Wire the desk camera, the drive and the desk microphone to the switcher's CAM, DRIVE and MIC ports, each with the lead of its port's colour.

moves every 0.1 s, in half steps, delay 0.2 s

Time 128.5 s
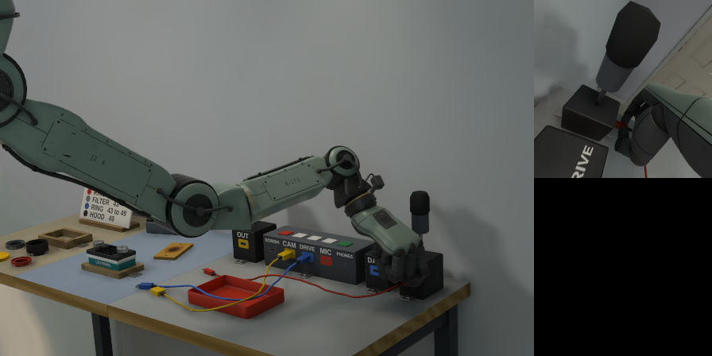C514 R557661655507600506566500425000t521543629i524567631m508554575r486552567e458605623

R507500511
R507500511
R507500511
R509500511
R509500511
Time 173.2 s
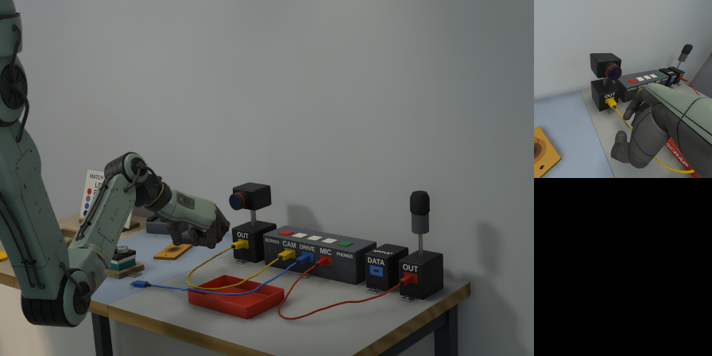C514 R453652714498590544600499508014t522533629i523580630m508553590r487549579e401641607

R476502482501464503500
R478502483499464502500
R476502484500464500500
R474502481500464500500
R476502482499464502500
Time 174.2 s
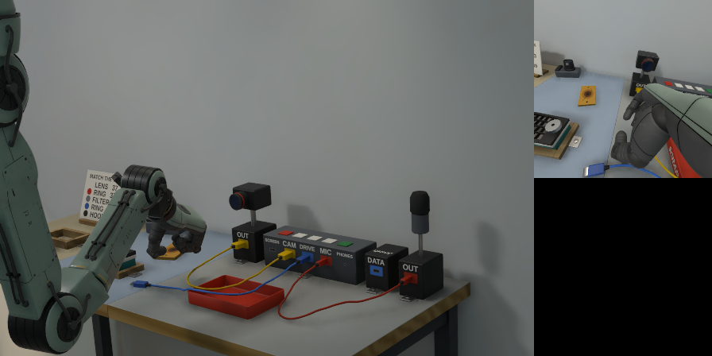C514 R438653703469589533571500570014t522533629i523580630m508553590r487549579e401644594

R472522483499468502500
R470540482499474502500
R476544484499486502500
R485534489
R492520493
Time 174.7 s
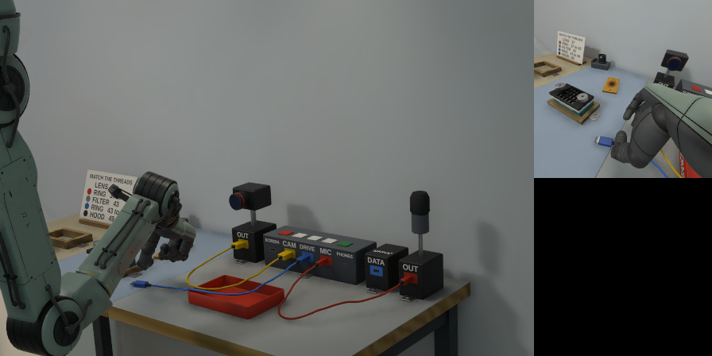C514 R430660698460589522548500588014t522533629i523580630m508553590r487549579e399645590

R498506499500500500500
hold
hold
R491508503
R481516507500498500500
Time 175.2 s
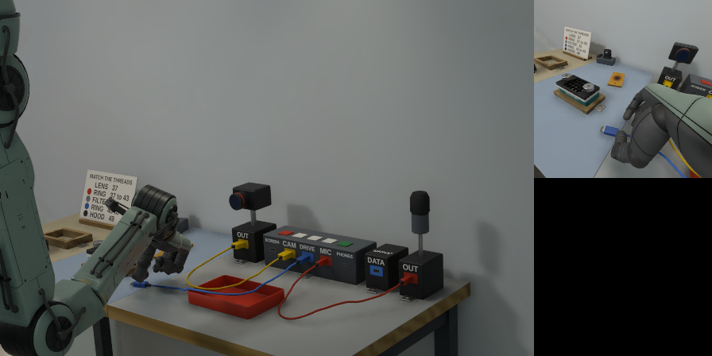C514 R428663697460589522548500588014t522533629i523580630m508553590r487549579e398645588

R479522506
R486524504
R496522501
R500518500
R500510500
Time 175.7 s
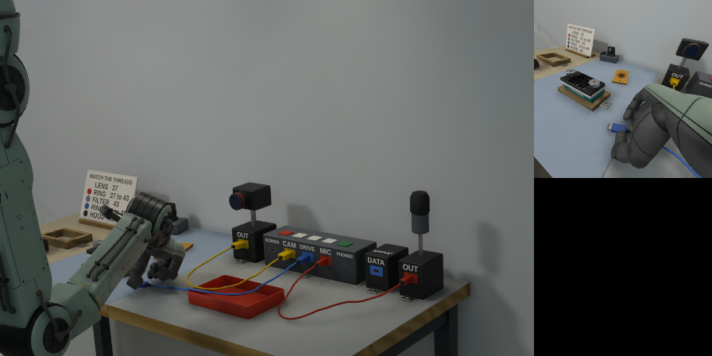C514 R424669698460589521547500588014t522533629i523580630m508553590r487549579e396645586

Rt500499500
hold
hold
R498504499t499503500i500497500
R497504501t499504500i500495500
Rt500504501
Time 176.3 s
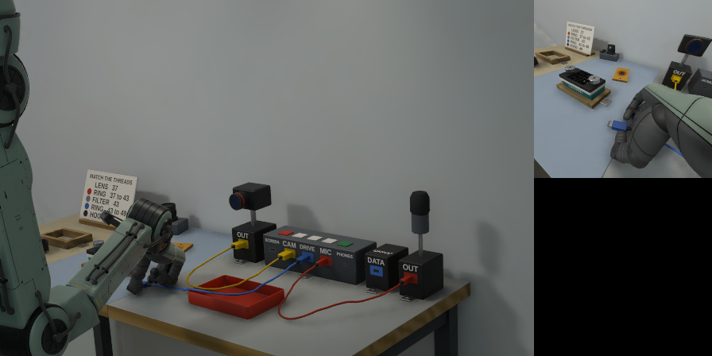C514 R424670699460589521547500588014t523533628i523580630m508553590r487549579e396646586

Ri501495501
Rt500502501i501495501
Ri501495500
R498506499t499502500i500495500
Rt499503500i500495500
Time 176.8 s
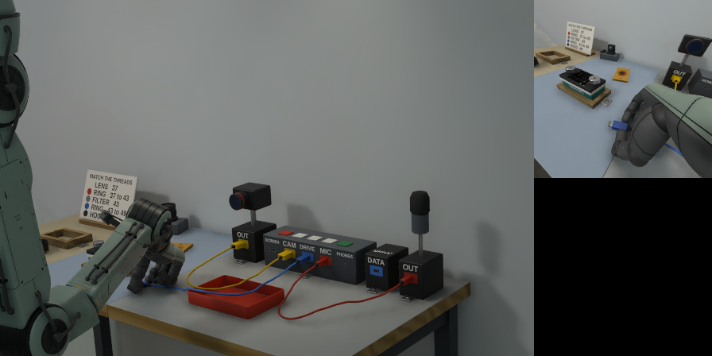C514 R424670699460589521547500588006t523537629i524572631m508553590r487549579e396645586

Rt499499500i500499499
Rt500503499i501497498m500500498r500500499
Rt500507497i501493496m500499496r500500496
Rt501509496i502491495
R500502500t501511495i502490494m500500496r500500496
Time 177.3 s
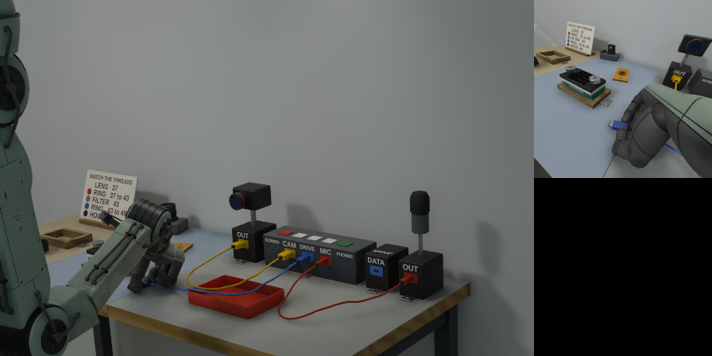C514 R424670699460589521547500588004t523538628i525569630m508553588r487549578e396646586

R500486500t501517492i503484490m500500496r500500497
R500464500t501518491i503483489m500500496r500500497
R506436494500504500500t501516493i502484491m500500496r500501497
R513416485500510500500t501511496i499488494m500500496r500501497
R519404479500514500500t501509497i500489495m500500496r500501497
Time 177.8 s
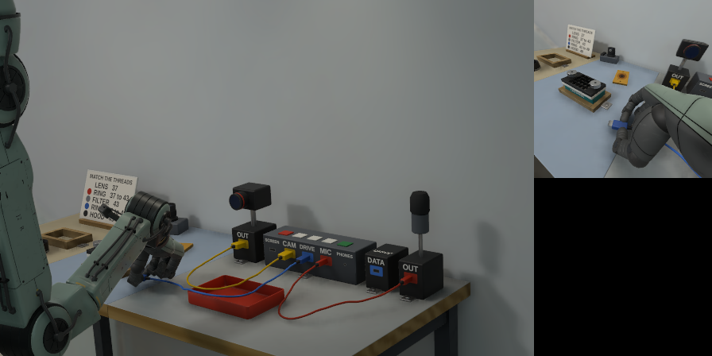C514 R424662698460589522548500588002t522540627i527569630m508552582r487549573e397645588

R523400474500516500500t502511495i501487493m500500496r500501497
R533402469500520500500t502514494i503485492m500501497r500501497
R543410465497522501500t502516492i503484490r500501498
R558424457497526501500t503518491i504482489m500502499r500501498
R572440452500530500500t503520490i502480487
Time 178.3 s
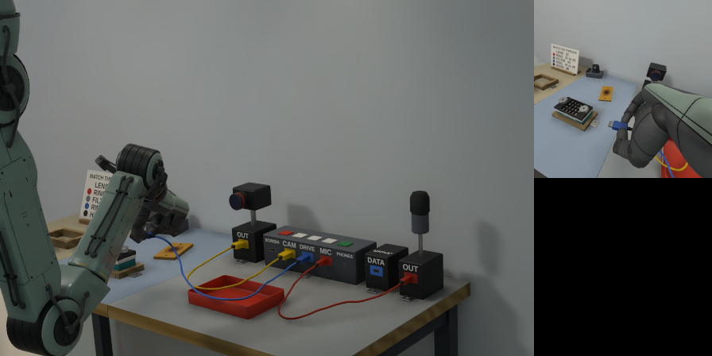C514 R433636691465589529563500578002t523540628i527569631m508553576r487551568e402644594

R583458449500530500500
R588470446498532499500
R590478447498532499500
R592484448500532500500
R595490446500534500500
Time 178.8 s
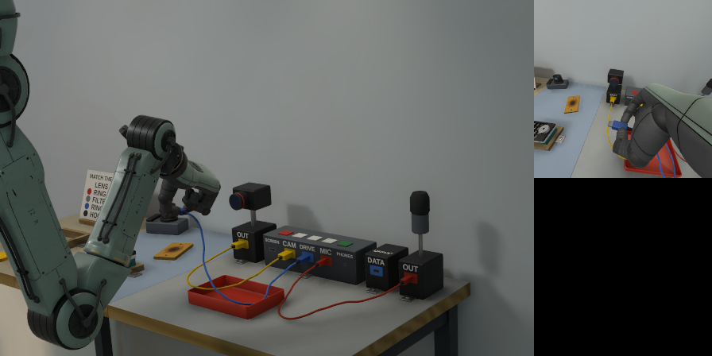C514 R455625677474589538583500556003t523539628i525569631m508554576r486551567e410643596

R595494446498536499500
R594498448499536497500
R593502452499538497500
R590506453499538497500
R587510456499538497500
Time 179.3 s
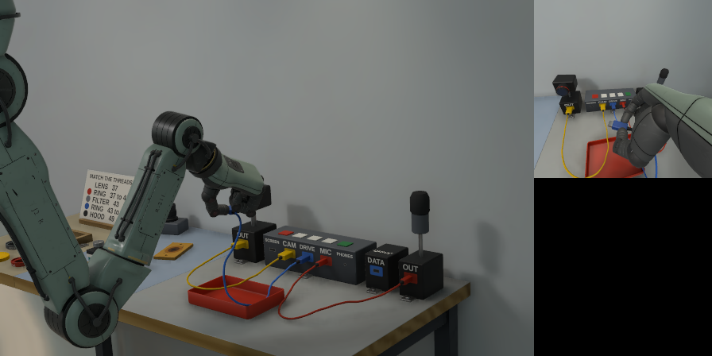C514 R482623663488589545597500526003t523539628i525569631m508554576r486551567e416641595

R587514458499538497500
R584516460499538497500
R580520467500538500500
R576526472501538498500
R571536481499538497500
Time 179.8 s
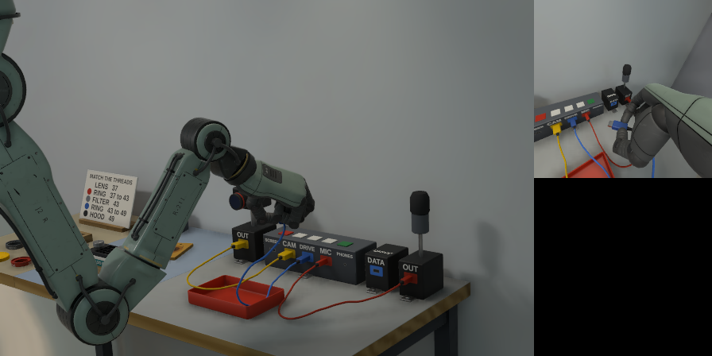C514 R506627652504589546600500491003t523539628i525569631m508554576r486551567e421640595

R564542491499538497500
R558550504499538497500
R551558512499538497500
R543566522499538497500
R539572529499538497500
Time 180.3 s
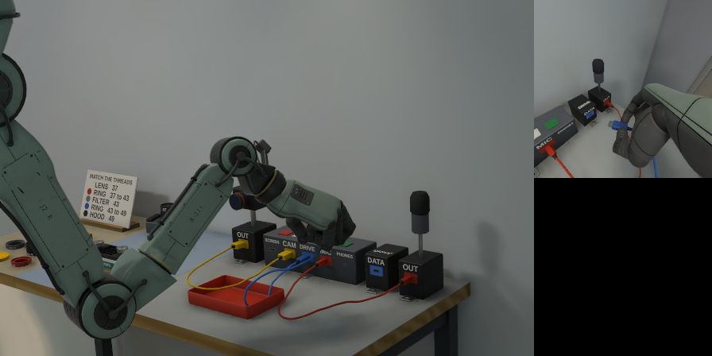C514 R523639651520589541590499457003t523539628i525569631m508554576r486551567e423639598

R538572533499536497500
R539566536498534499500
R539552542500524500500
R539538544501514498500
R532524538501508498500
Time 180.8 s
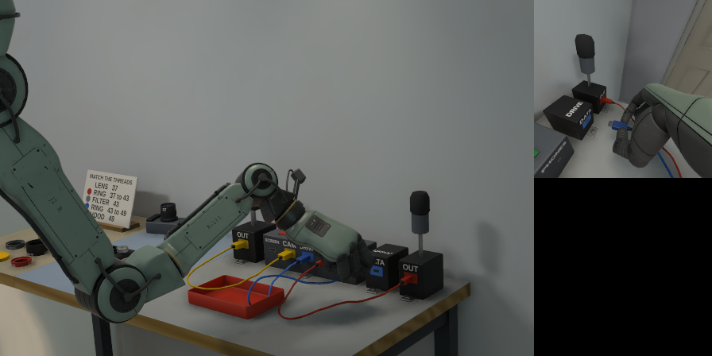C514 R535657660532589532573498432003t523539628i525569631m508554576r486551567e428634607

R524512529
R514504517
hold
Rt503518491i503482488
Rt503514494i502485491m500500499r500501499
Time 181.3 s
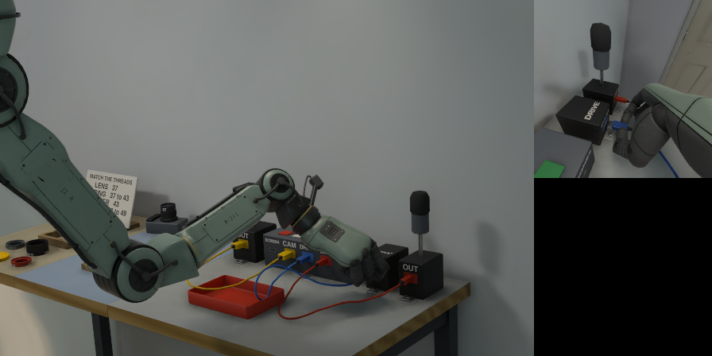C514 R541661666534589531570498429003t523539628i525569631m508554576r486551567e433630613

Rt502509496i501489494m500500498
Ri501491494m500500499
Rr500500501
Rm500500501
hold
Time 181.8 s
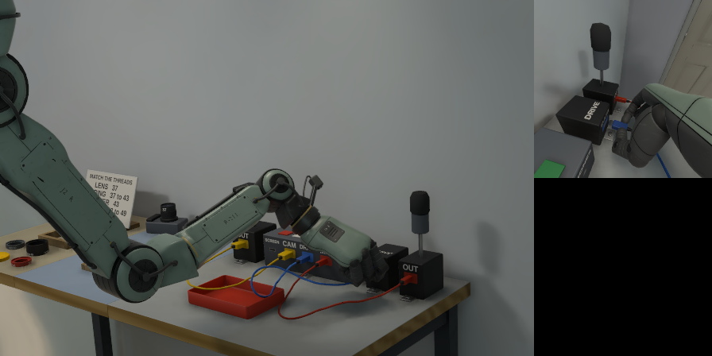C514 R541661666534589531571498429004t524539629i524569631m508554574r486552566e433630613

hold
hold
R503498505497492501500
R506498508496484501500
R506498508497488501500
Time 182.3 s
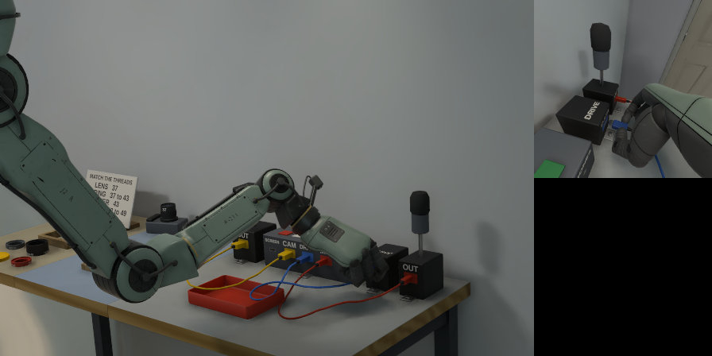C514 R541661667533589531572498431004t524539628i524569631m508554575r486552567e433630613

R505500506
R505500504
R505500506
Ri502490495
R504500508t502512495i503488494
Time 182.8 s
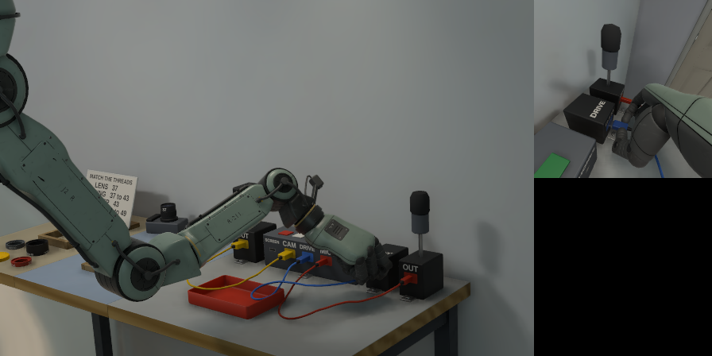C514 R542661668531590532576497435004t523539628i524569630m508554575r486552567e434629613

Rt502514494i503486492
Rt502516493i503484491
Rt502517492i502482489
Rt503520490i504480487
hold
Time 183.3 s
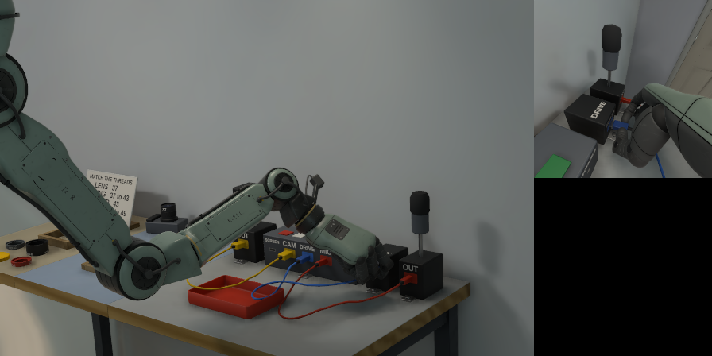C514 R542661668531590532576497435003t523539628i524569631m508554575r486552567e434629613

hold
R504500508
R506500508
R505500510
R507502511
R508502513
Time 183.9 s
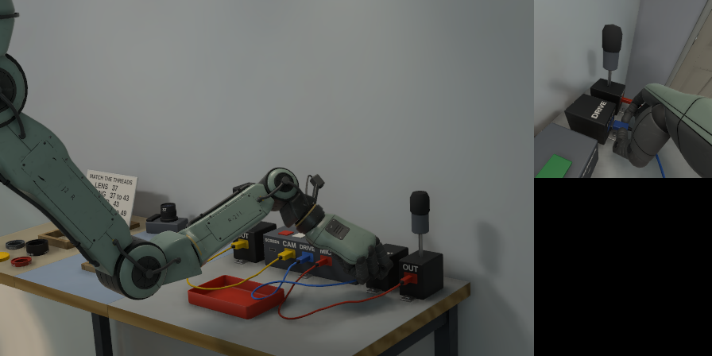C514 R542661668531590532576497435003t523540628i524569631m508554575r486552567e435629613

R508500513
R508500515
hold
R506502513
R506502513
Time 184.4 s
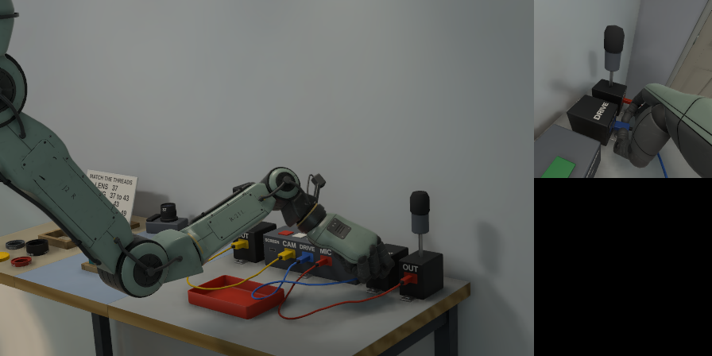C514 R543661670531590532576497435003t521540628i524569631m508554575r486552567e435628614

hold
hold
hold
hold
R506500513
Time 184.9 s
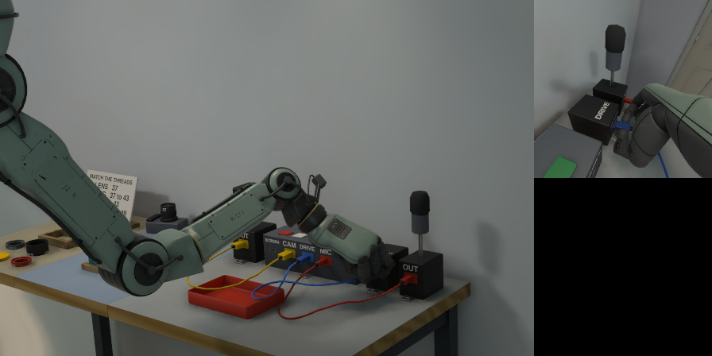C514 R543661670531590532576497435003t521540628i524569631m508554575r486552567e435628614

R508500515
R507500517
R509500518t503519490i504480488
R509502518
R507500517
R507500517
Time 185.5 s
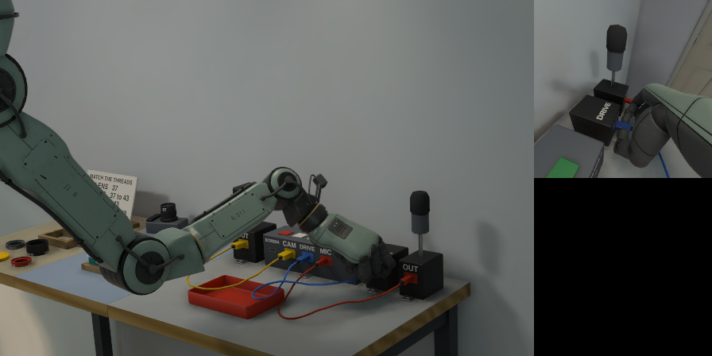C514 R544661670531590532576497435003t521540628i524570631m508554575r486552567e436627615

hold
R507498517
hold
hold
R503498509t505517492i504480488
R501496504t505515493i503482489
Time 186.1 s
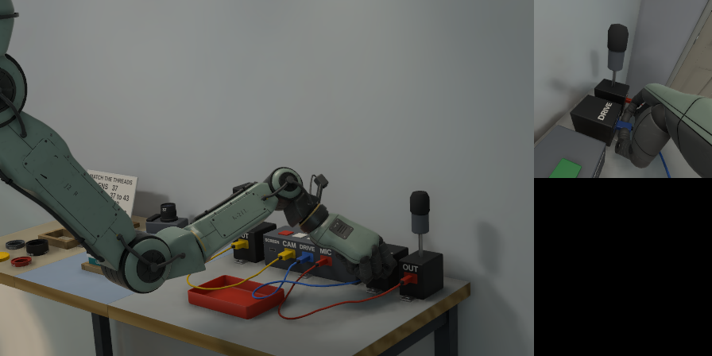C514 R544661671531590532575498434002t519541627i525570631m508554575r486552567e436627615

R497498501t504514494i503483490
R496498499t504513494i503484490
Ri502485491
Rt502512494
Ri494486491
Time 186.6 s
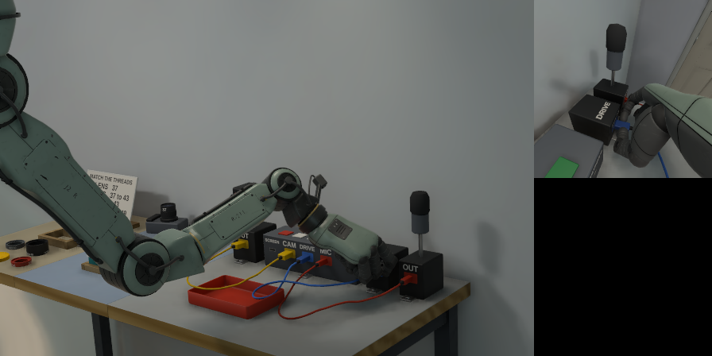C514 R544661670531590532575498434003t523540628i533569632m508554575r486552567e436628614

hold
R497498501i500486492
Rt503511495i503488493
hold
Rt501505498i501495497
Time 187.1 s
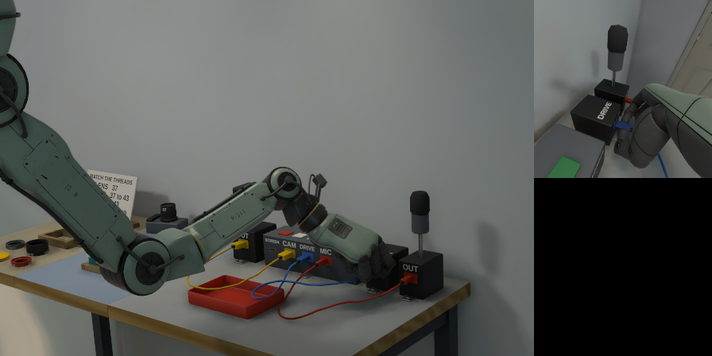C514 R544661671531590532576497435003t521540628i525569631m508554575r486552567e436628615

R499498502t499500500i499500500
Rt499499500i499501500
Rt500499500i499501500
R500500500t500499500
Rt500498500i499501500
Rt501494501i499506499m500499502r500499502
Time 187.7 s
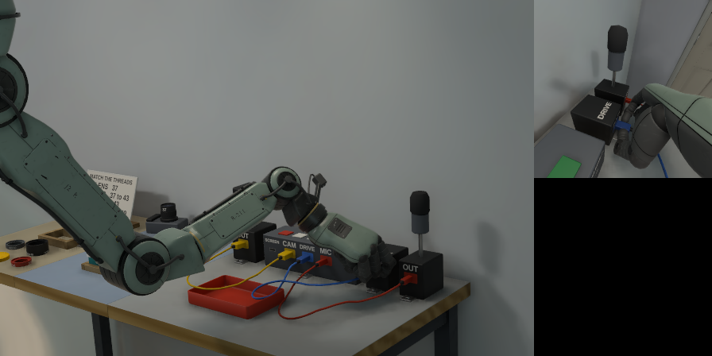C514 R543661671531590532576497435006t521538628i524572632m508554575r486552567e436628615

Rt501495500i499508498m500498508r500498506
Rt501498500i499505499m500498509
Rt501502500i500501500m500498509r500499506
Rm499500507r500499506
Rr500499506
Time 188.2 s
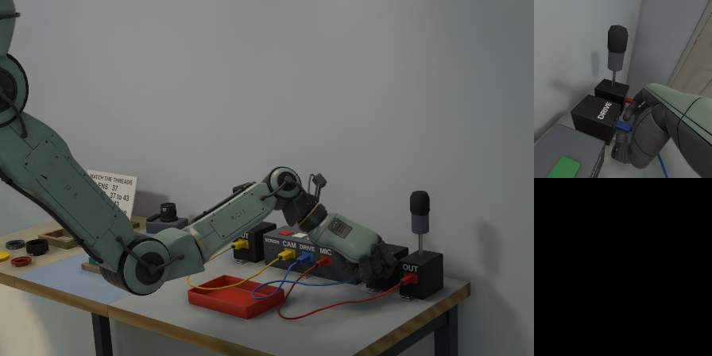C514 R544661671531590532576497435012t522534628i523578630m508552584r487550573e436628615

Rr500499504
Rm500501501r500499502
Rm500500501
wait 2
R495484494
R489466488
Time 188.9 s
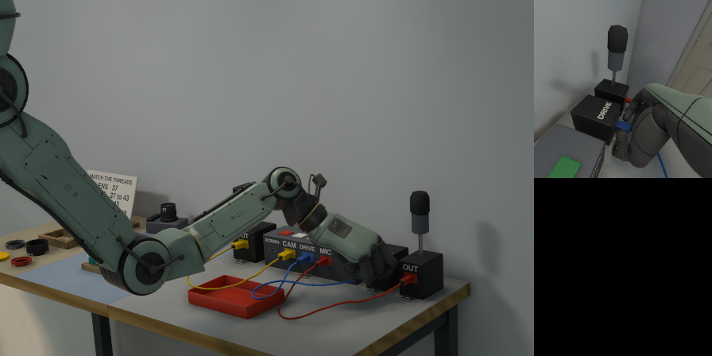C514 R544661671531590532576497435010t522536629i523578631m508552589r487548579e436628615

R481448481
R476436476
R476432471
R477434472
R482446477
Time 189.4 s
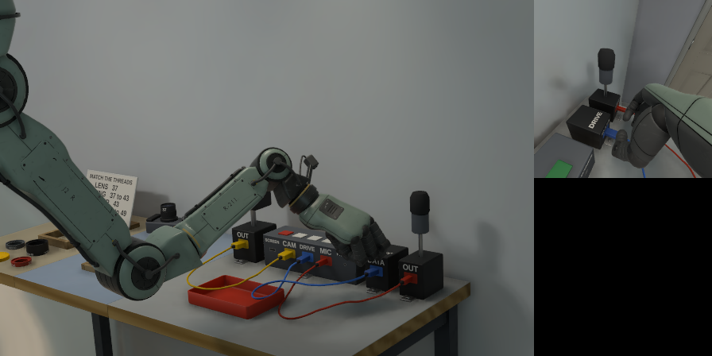C514 R538646665531589532576497435010t522536629i523578631m508552589r487548579e434630612

R488464486
R494482494
hold
hold
hold
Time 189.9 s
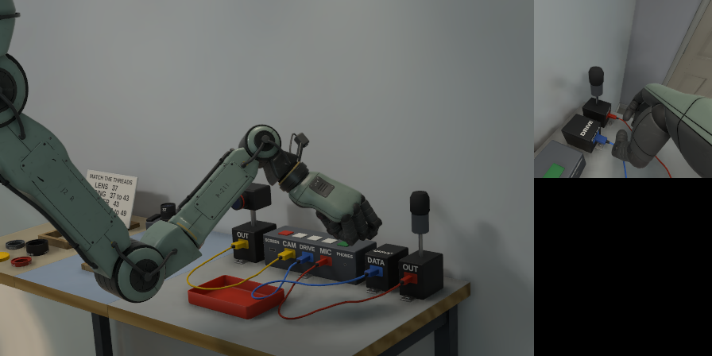C514 R535637662531590532576497435010t522536629i523578631m508552589r487548579e434630612

hold
hold
hold
hold
hold
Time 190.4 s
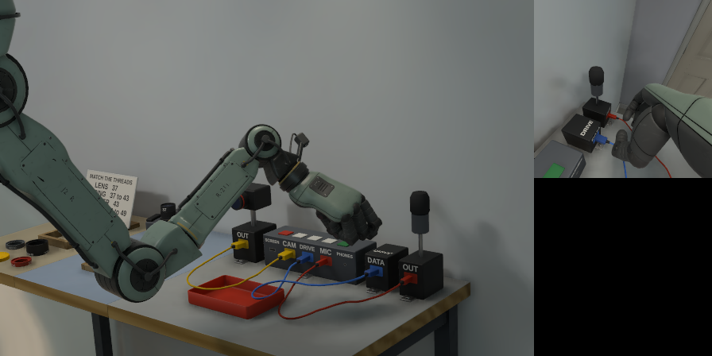C514 R535637662531590532576497435010t522536629i523578631m508552589r487548579e434630612

hold
hold
hold
hold
hold
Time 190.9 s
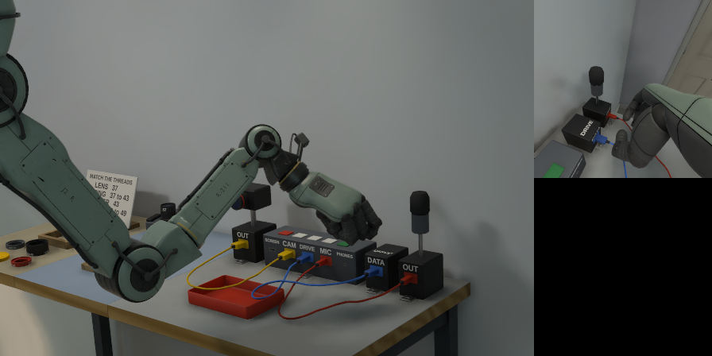C514 R535637662531590532576497435010t522536629i523578631m508552589r487548579e434630612

done
